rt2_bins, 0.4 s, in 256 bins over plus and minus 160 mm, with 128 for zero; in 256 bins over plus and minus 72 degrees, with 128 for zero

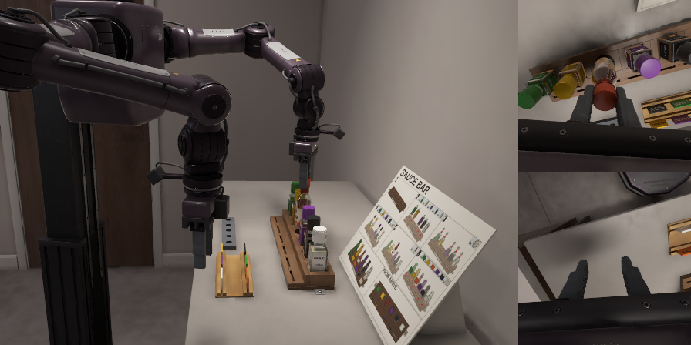R 336 -374 1056, 0 0 -100, 1 100 0, 44. L 517 106 1059, 0 0 -100, -19 -98 0, 27. Base. Camera 502 -1122 1432, -9 96 -27, 99 10 3

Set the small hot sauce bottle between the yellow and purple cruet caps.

0 128 128 128 128 128 128 154 128 127 121 128 128 128 255 128 128 128
